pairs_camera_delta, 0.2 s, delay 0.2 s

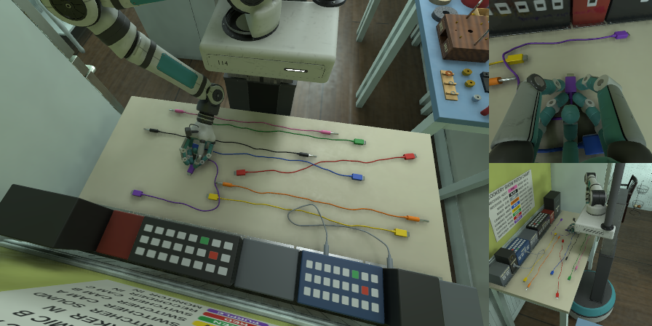R -184 -4 813, -28 93 23, -31 -31 90, 24, tips 0 -28 146, 27 -9 147, 9 6 146, 13 -17 92, -9 -7 146. Base. Camera 735, -7 -41 -91

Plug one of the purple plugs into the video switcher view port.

position x=-1 y=+2 z=+2 rotation rx=+0.1 ry=-0.1 rz=-0.1 grip=+4 thumb thumb_x=+0 thumb_y=+0 thumb_z=+0 index index_x=+0 index_y=+0 index_z=-1 middle middle_x=-5 middle_y=+13 middle_z=+3 ring ring_x=+0 ring_y=+0 ring_z=+4 little little_x=-12 little_y=+8 little_z=+4
